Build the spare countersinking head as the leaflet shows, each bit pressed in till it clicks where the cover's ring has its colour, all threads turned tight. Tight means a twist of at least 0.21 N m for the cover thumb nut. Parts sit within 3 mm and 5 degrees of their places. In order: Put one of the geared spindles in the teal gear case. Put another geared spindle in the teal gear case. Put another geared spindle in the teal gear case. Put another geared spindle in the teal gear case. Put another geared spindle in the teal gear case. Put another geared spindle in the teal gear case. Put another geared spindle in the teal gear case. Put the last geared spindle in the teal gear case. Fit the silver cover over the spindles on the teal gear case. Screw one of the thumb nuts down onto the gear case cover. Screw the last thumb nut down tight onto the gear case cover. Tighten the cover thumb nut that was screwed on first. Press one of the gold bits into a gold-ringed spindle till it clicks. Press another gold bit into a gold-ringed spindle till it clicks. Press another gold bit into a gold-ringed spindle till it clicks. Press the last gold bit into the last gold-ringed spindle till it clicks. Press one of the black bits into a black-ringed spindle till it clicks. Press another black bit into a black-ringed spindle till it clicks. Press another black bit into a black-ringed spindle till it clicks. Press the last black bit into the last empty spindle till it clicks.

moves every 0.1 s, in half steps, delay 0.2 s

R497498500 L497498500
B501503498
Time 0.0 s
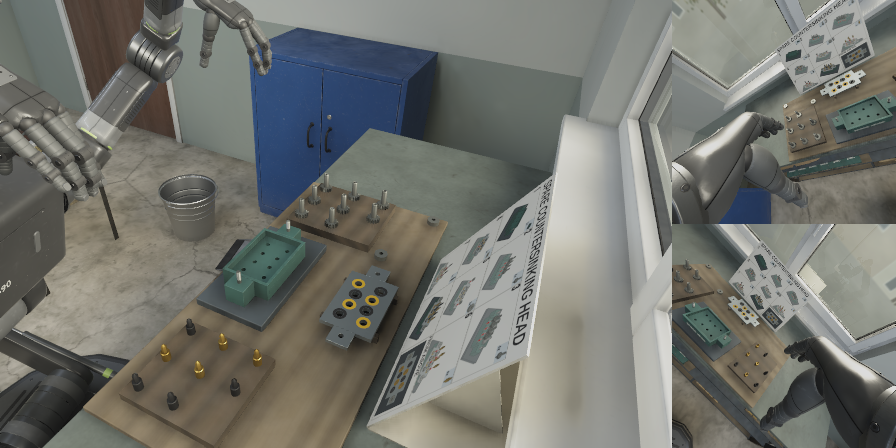C537 R421571363500600500598500482096t515488623i521606624m504606625r487607622l472604602e368570312 L454571470500600500402500518096t515512623i521394624m504394625r487393622l472396602e400582514

B504513493
B508525485
B512537478
B515547473
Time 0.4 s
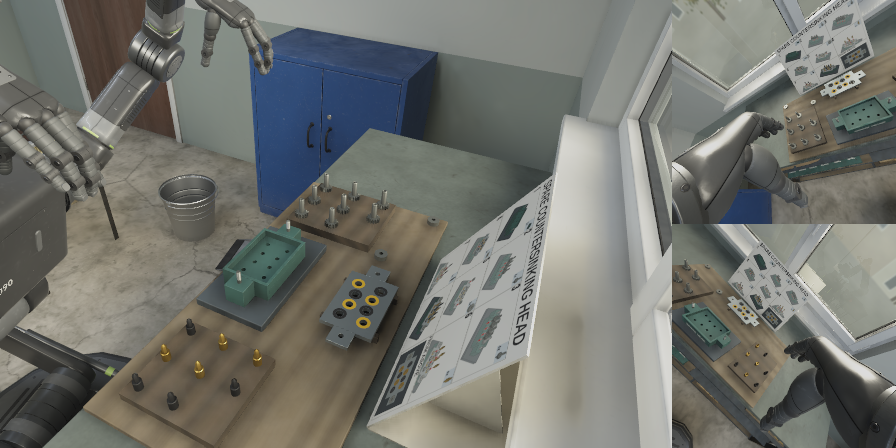C537 R422571365500600500598500480096t515488623i521606624m504606625r487607622l472604602e368570316 L457571470500600500402500521096t515512623i521394624m504394625r487393622l472396602e404582517

R501498504 B518556469
B520560466
L496496498 B521562464
B520560465
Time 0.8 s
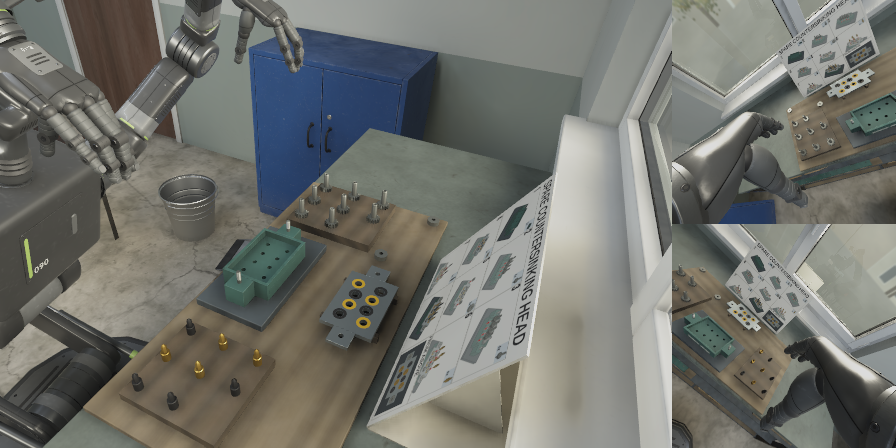C537 R429571378500600500596500471096t515488623i521606624m504606625r487607622l472604602e371570333 L473571480500600500404500529096t515512623i521394624m504394625r487393622l472396602e424583530

B518556467
B516550471
B513541476
B510530483
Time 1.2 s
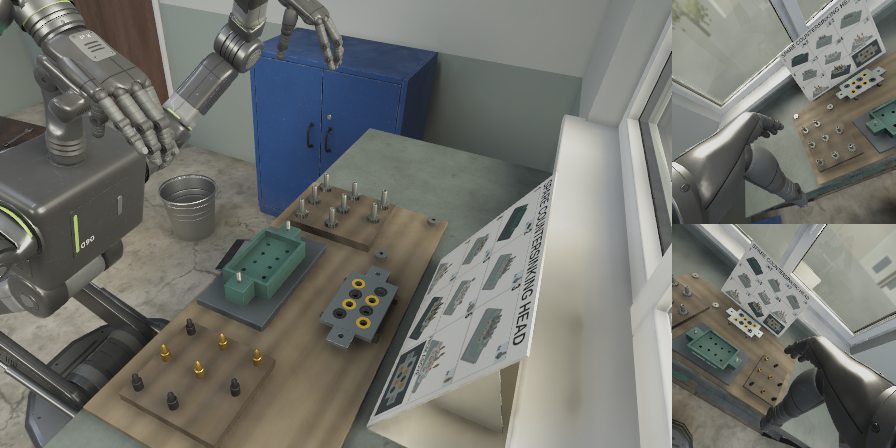C537 R438571390499600500592500462096t515488623i521606624m504606625r487607622l472604602e375570350 L492572487499600500408500538096t515512623i521394624m504394625r487393622l472396602e447582541

B506518490
hold
hold
hold
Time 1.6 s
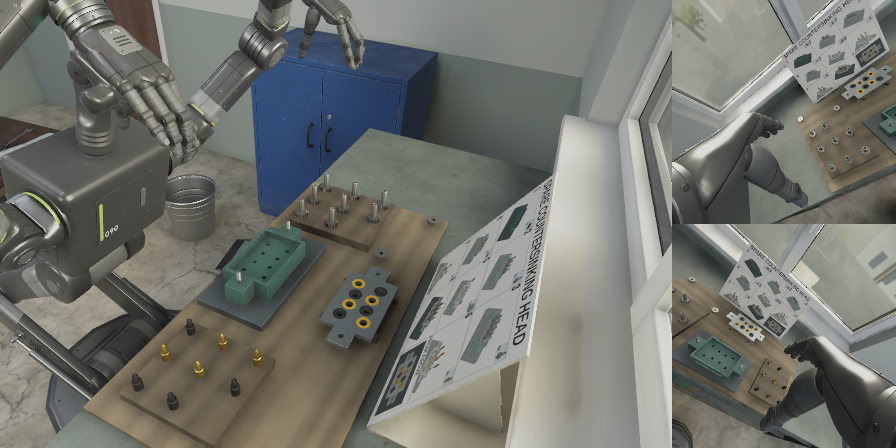C537 R442571394499600500591500459096t515488623i521606624m504606625r487607622l472604602e377570356 L499572489499600500409500541096t515512623i521394624m504394625r487393622l472396602e456582545

hold
hold
hold
hold
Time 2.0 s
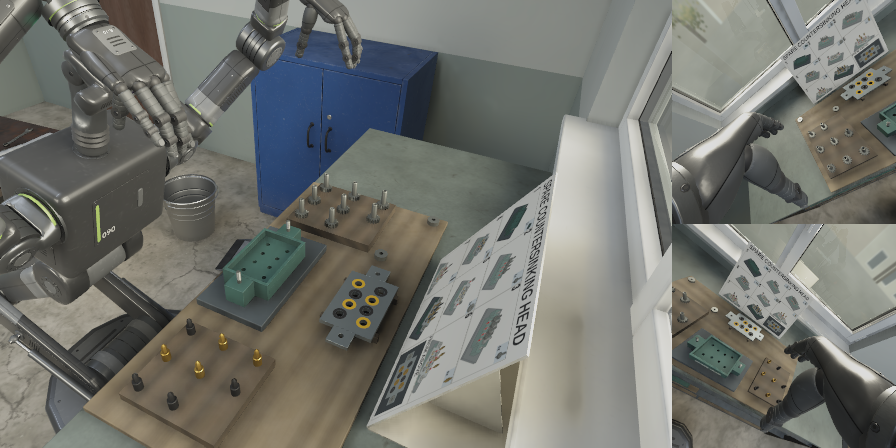C537 R441571394500600500591500459096t515488623i521606624m504606625r487607622l472604602e377570357 L498571489500600500409500541096t515512623i521394624m504394625r487393622l472396602e456582545

hold
hold
R497498500 L497498500
Li501500500m501500500r500516501l500505502
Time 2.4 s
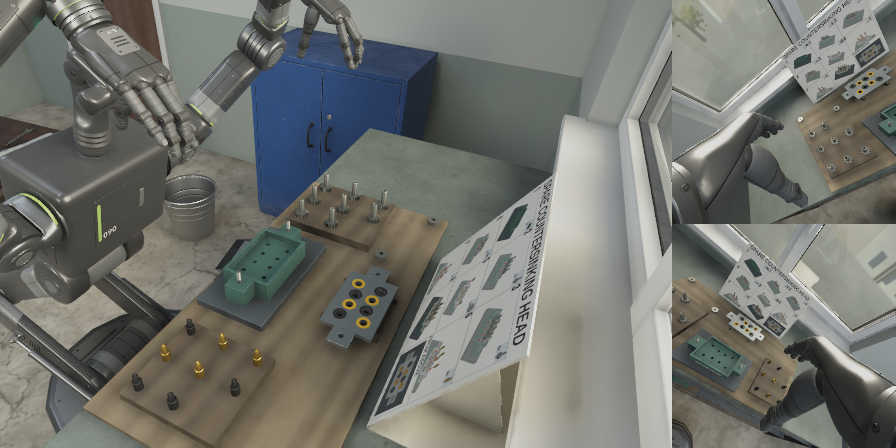C537 R441571394500600500591500459096t515488623i521606624m504606625r487607622l472604602e377570357 L498571489500600500409500541096t515512623i521394624m504394625r487393622l472396602e456582545

Li502500500r500543492l502529507
Lm502500500r502562465l506558491
Li502500500r503549448l507559463
Ll505534455
Lr501504479l501508466
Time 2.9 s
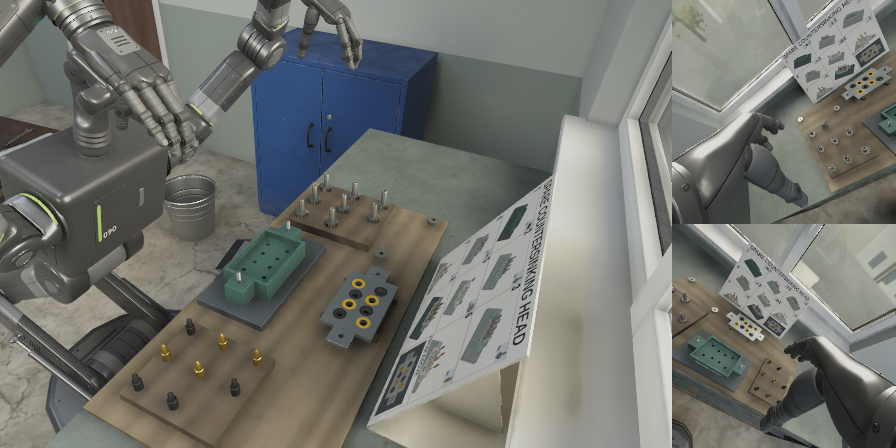C537 R442571394500600500591500459096t515488623i521606624m504606625r487607622l472604602e377570357 L498572489500600500409500541096t515512623i523395624m506394625r488449601l475442604e456583545

Ll500500489
R498500497 Lt500499500i500504501m500502500r500499495l500499495
R498510484 L497510490t500493501i500510501m500507500
R500524463 L501526477t500489501i500514501m500512500
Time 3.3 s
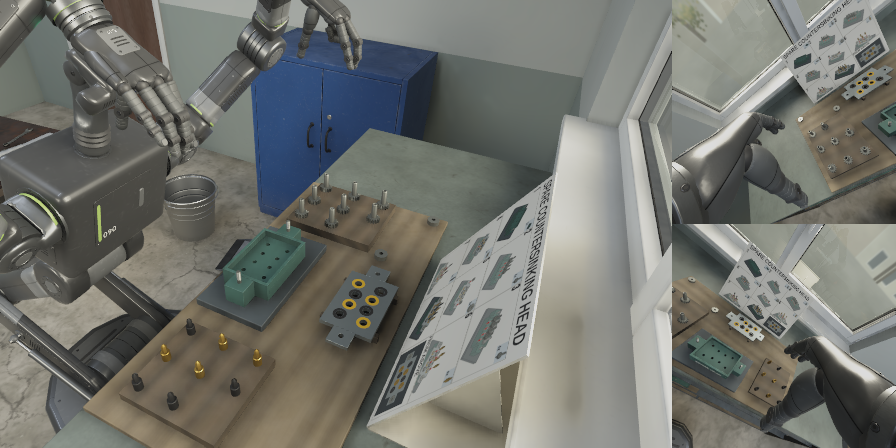C537 R441571394500600500591500459096t515488623i521606624m504606625r487607622l472604602e377570357 L498572489500600500409500541096t515512623i524395624m506394625r490460569l479462562e456583545

R504544438 L504540468t500485501i500512500m500512500
R506556416 L504544465t500487500i500511500m500512500
R506564406 L501544464t500488500i500511500m500512500
R505566405 L500544466t500487500i500511500m500512500
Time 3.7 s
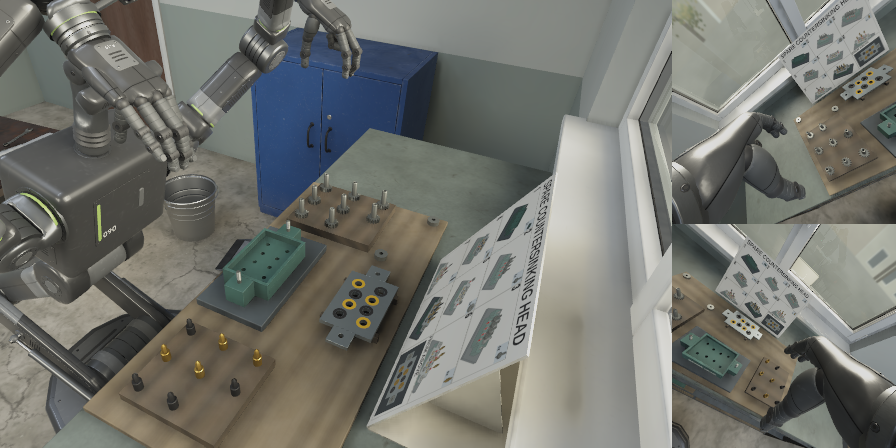C537 R443579383499600500591500459096t515488623i521606624m504606625r487607622l472604602e375577348 L499579484500600500409500541072t515497624i524412626m506408625r490460566l478461560e458585546

R504568403 L501546464t500486500i500511500m500512500
R507568404e465560451 L503546466t500489500i500512500m500512500
R508568405500502500500 L504546468t500490500i500513500m500512500
R508568405 L504544468t500491500i500506500m500512500e509510499
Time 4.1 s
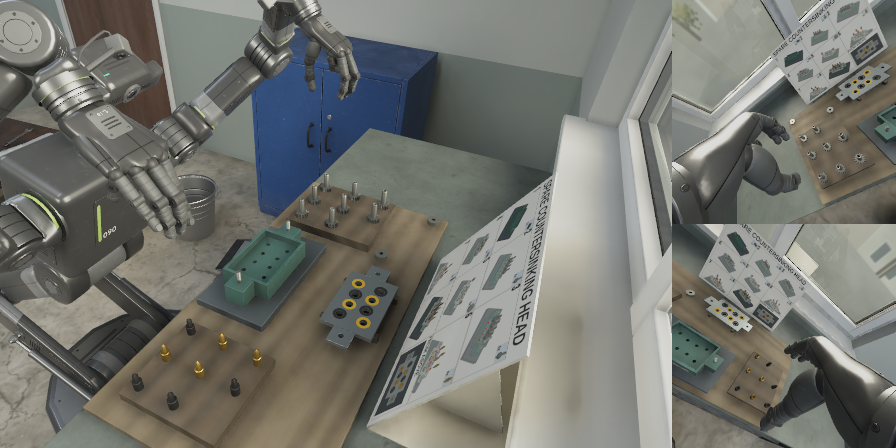C537 R444591367500600500591500459096t515488623i521606624m504606625r487607622l472604602e369589337 L500587478500600500409500541046t515483624i524424626m506421625r490460566l478461560e461589546

R507568404 L504546468t500491500i500506500m500505500e509510496
R507566404499500498500 L504546465t500497500m500505500e511510495
R506564406 L504546465t500497500
R507562411 L504544468500502500500t500496499i499504499m500504499l501500499
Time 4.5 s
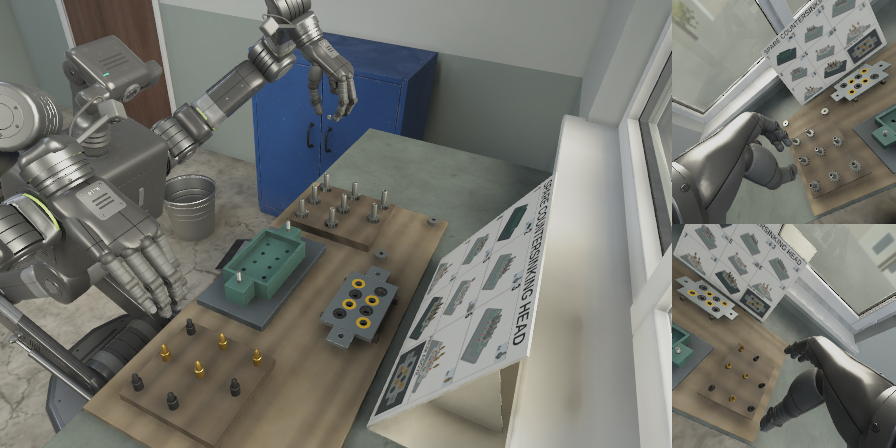C537 R446604348499600500591501458096t515488623i521606624m504606625r487607622l472604602e363601330 L501596471500600500409500541024t515473624i524434626m506433625r490460566l478461560e463591545

R506552426 L502546469t500499500i500501500m500501500l501500500
R504538448 L504546468t500499500
R502518472 L504546468
L505544469i500499500
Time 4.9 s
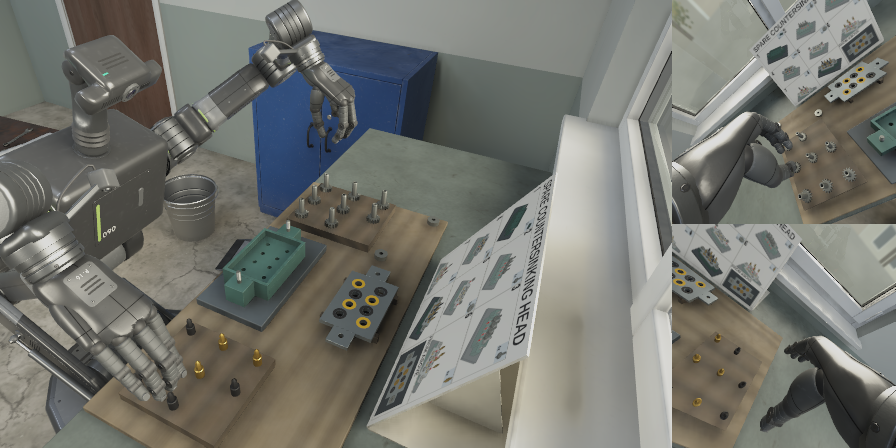C537 R448617330500600500591500458096t515488623i521606624m504606625r487607622l472604602e359608327 L503607463500600500409499542019t515470624i524437626m506436625r490460566l479461560e466593543

R498498501 L505544469
L504546468e511508487
L505548469499500498500
L503548473
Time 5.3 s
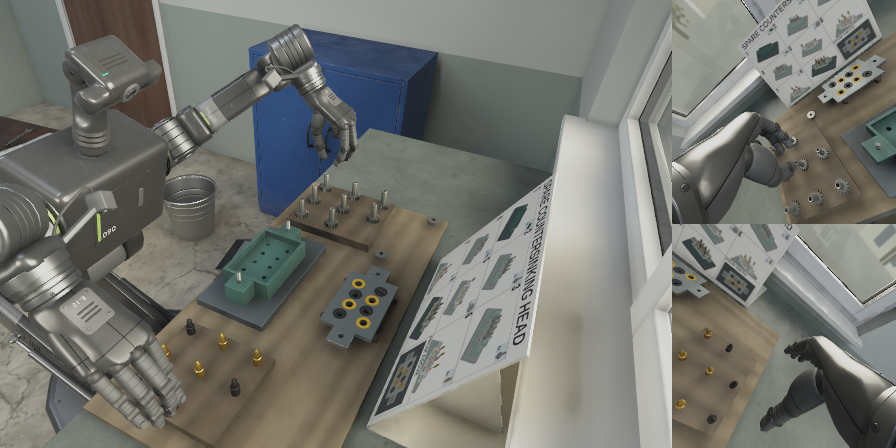C537 R449618329500600500591500458096t515488623i521606624m504606625r487607622l472604602e359609327 L504615458500600500409500542019t515470624i524436626m506436625r490460566l479461560e469595540

L502544479
L501540484
L500534490
L500530493
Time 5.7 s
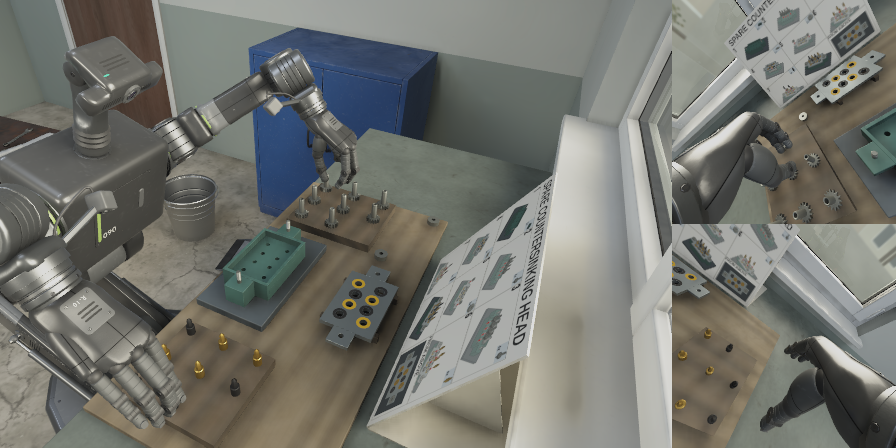C537 R449618329500600500591500458096t515488623i521606624m504606625r487607622l472604602e359609327 L505625452500600500409500542019t515470624i524436626m506436625r490460566l479461560e471598538

L500526497
L500528500
L500526500
L497528500e501504502
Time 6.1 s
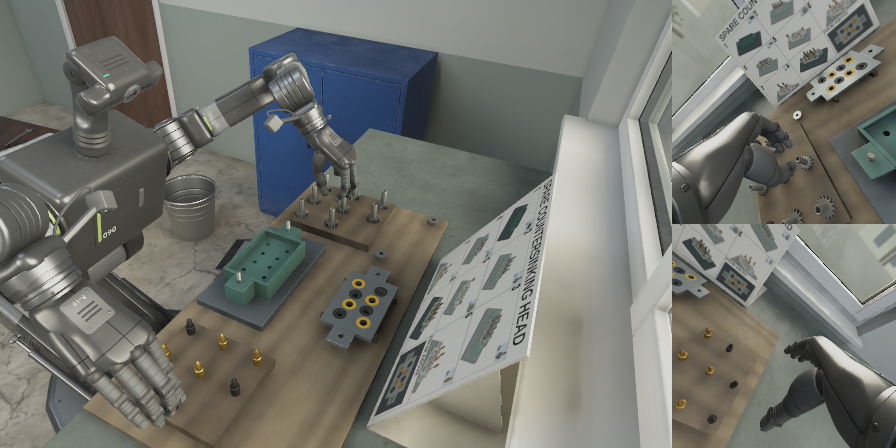C537 R449618329500600500591500458096t515488623i521606624m504606625r487607622l472604602e359609327 L505631451500600500409500542019t515470624i524436626m506436625r490460566l479461560e472600538

L498526501
L498522501
L500522503
L500520503
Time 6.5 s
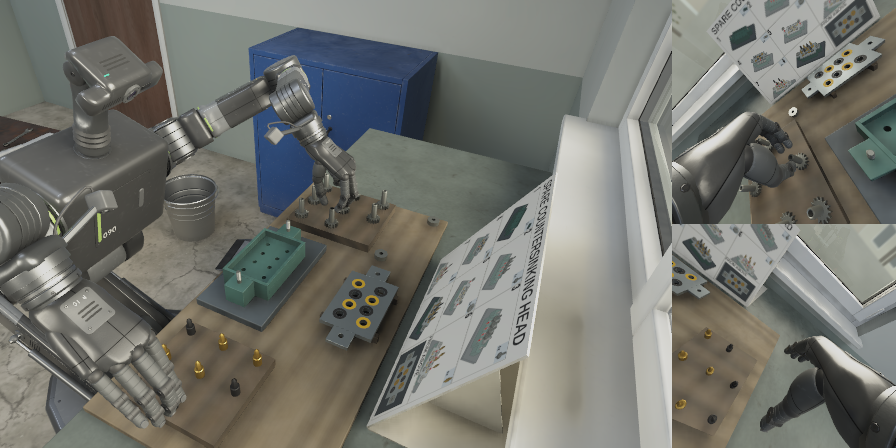C537 R449618329500600500591500458096t515488623i521606624m504606625r487607622l472604602e359609327 L505637450500600500409500542019t515470624i524436626m506436625r490460566l479461560e472601539

L500514503
hold
hold
hold
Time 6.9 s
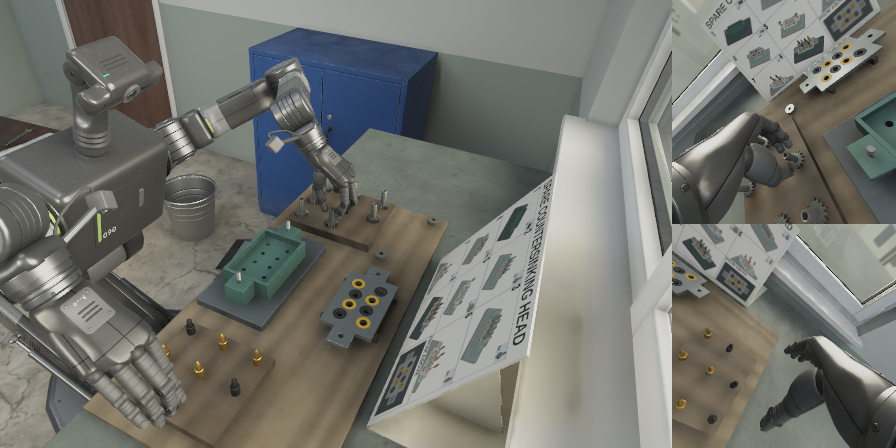C537 R449618329500600500591500458096t515488623i521606624m504606625r487607622l472604602e359609327 L505640450500600500409500542019t515470624i524436626m506436625r490460566l479461560e473603539

hold
hold
R498494504 L498496504
hold
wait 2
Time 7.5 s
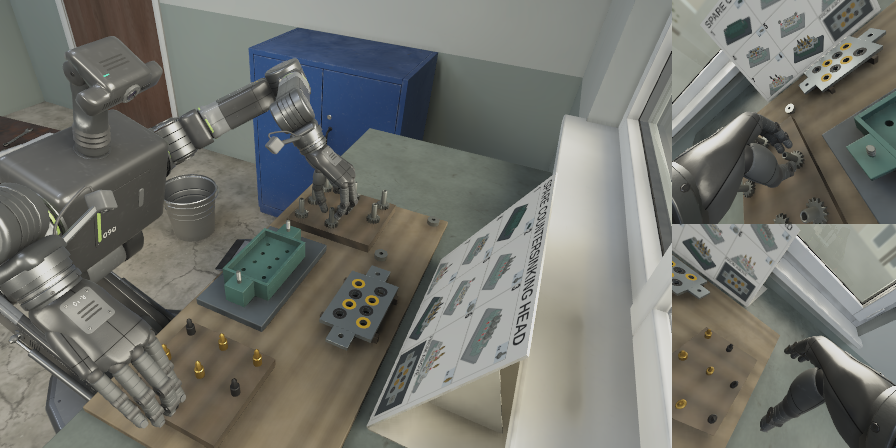C537 R448618329500600500591500458096t515488623i521606624m504606625r487607622l472604602e359609327 L505640451500600500409500542019t515470624i524436626m506436625r490460566l479461560e473603540

Lt500499500i500502500m500502500
L501500502t500495500i500506500m500505500
Lm500505500
L500500503t500495500i500506500m500505500
Lt500496500i500506500m500505500
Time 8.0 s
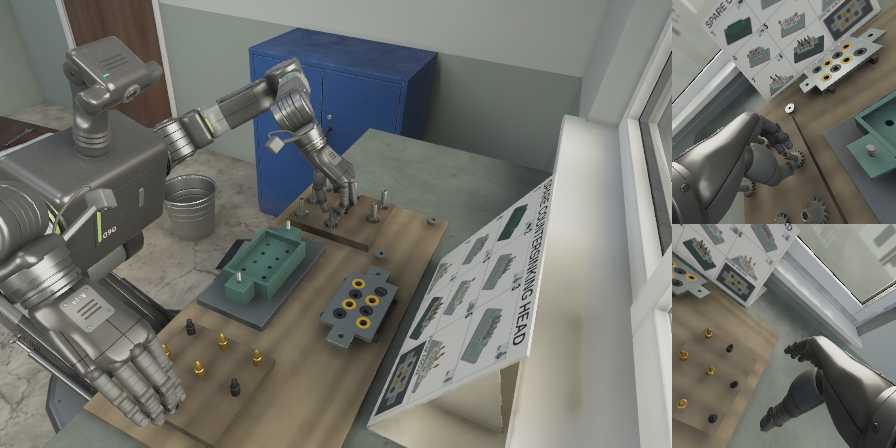C537 R448618329500600500591500458096t515488623i521606624m504606625r487607622l472604602e359609327 L505640451500600500409500542012t515467624i524441626m506440626r490460566l479461560e473603539

Lt500496500i500506500m500505500
Lt500501500i500504500m500506500
Lt500498499i499503499m500501499
Lt500494498i499503498m500501498r500500499l500500499
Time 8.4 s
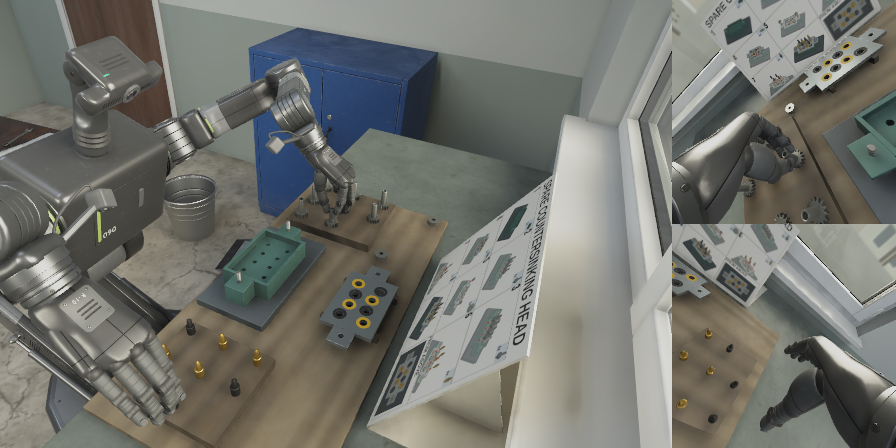C537 R448618329500600500591500458096t515488623i521606624m504606625r487607622l472604602e359609327 L505640451500600500409500542005t515465625i524445626m506445626r490460566l479461560e473603540

Lm500500499r500500497l500500498
L498490501i500502499l500500497
L498480501t501496499
L498462501r500499498
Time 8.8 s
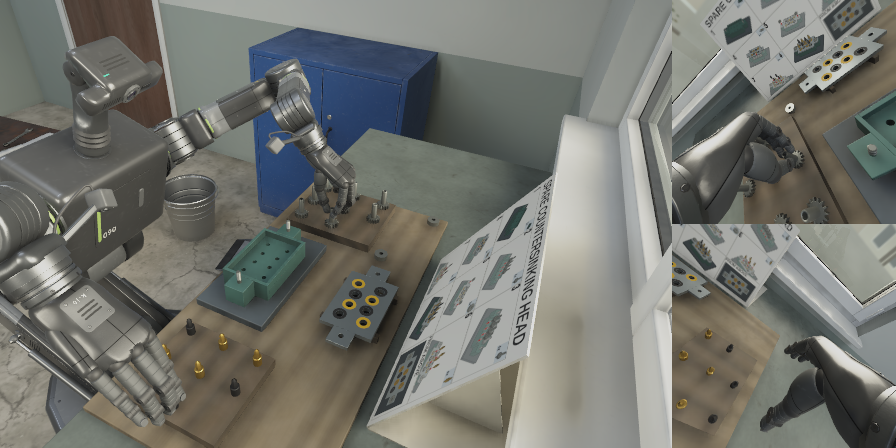C537 R449618329500600500591500458096t515488623i521606624m504606625r487607622l472604602e359609327 L505640451500600500409500542004t515464624i524446625m506444626r490460564l479461558e473603540

L498450501
L496430498
L490420490e491462477
L478418469
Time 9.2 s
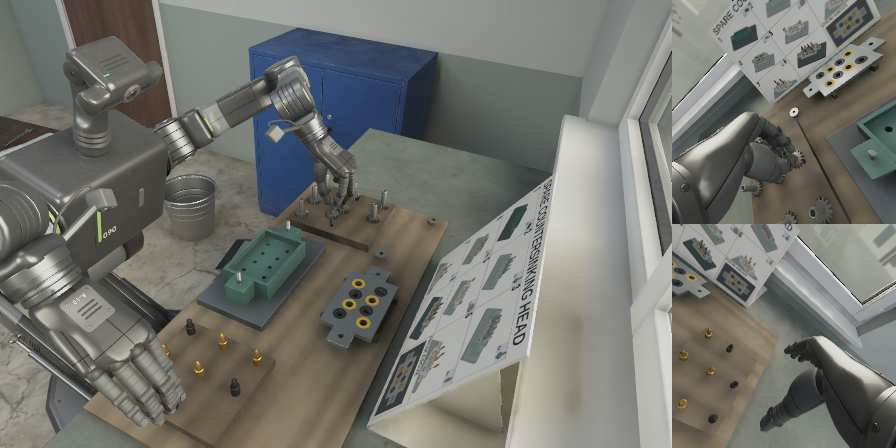C537 R449618329500600500591500458096t515488623i521606624m504606625r487607622l472604602e359609327 L505629450500600500409500542004t515464624i524446626m506444626r490459562l479461557e472600538

L464428447
L450452425
L442476413e497460418
L439492409e495464415
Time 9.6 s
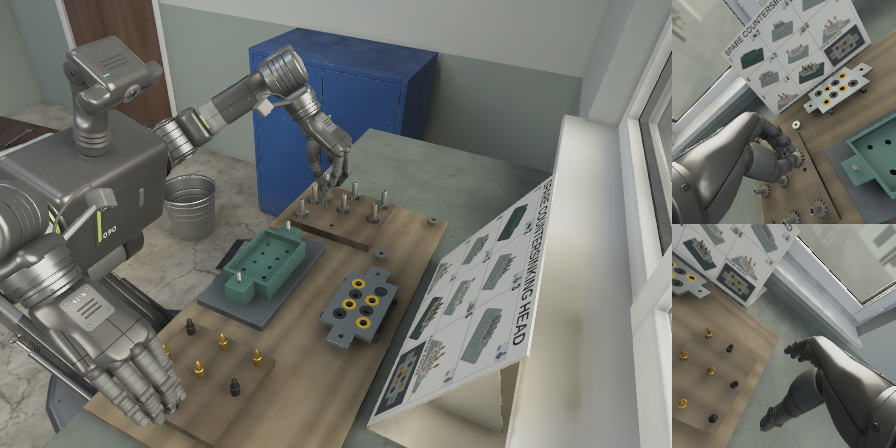C537 R448617329500600500591500458096t515488623i521606624m504606625r487607622l472604602e359609327 L499617441500600500409500542004t515464624i524446626m506444626r490459562l479461557e471591528

L439496409e491468413
L439498409e490474408
L440498410m500503498l500499499e486478409
L440498410e481480405
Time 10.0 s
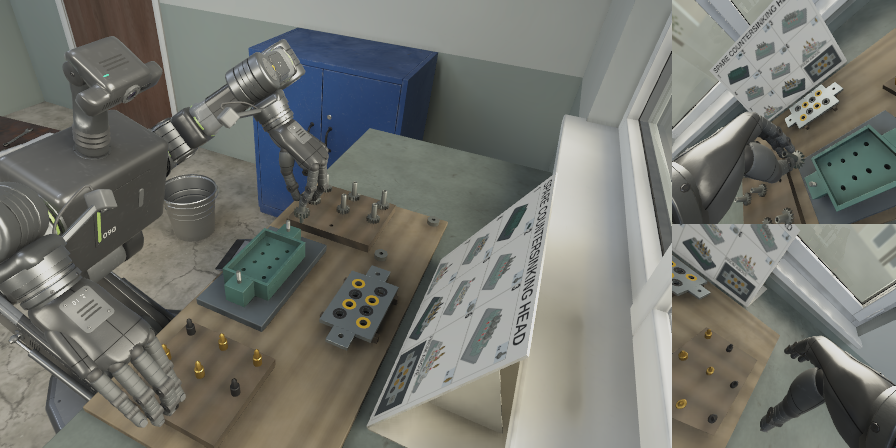C537 R448618329500600500591500458096t515488623i521606624m504606625r487607622l472604602e359609327 L486617420500600501409500542004t515464624i524446626m506444626r490459562l479461556e470584511

L441506415e479488409
L451526429e486498426
L465550451e497510448
L484556477
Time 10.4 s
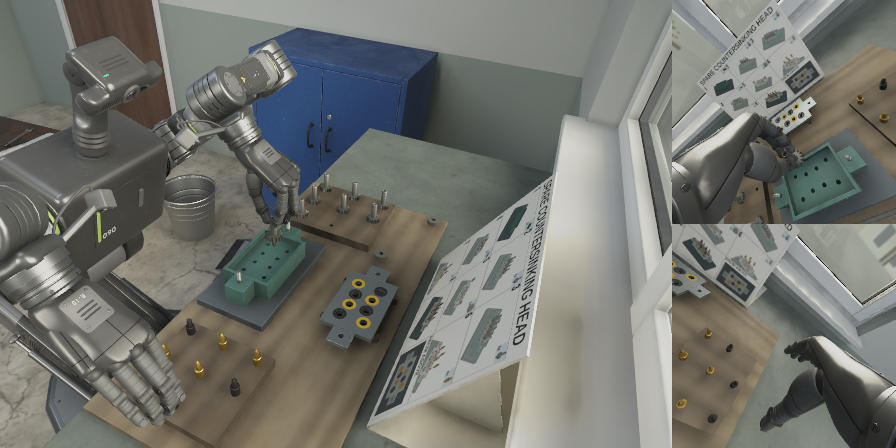C537 R448618329500600500591500458096t515488623i521606624m504606625r487607622l472604602e359609327 L477619405500600501409500542004t515464624i524446626m506445625r490459562l479460556e466582494

L494546495
L500526503
L498510504
hold
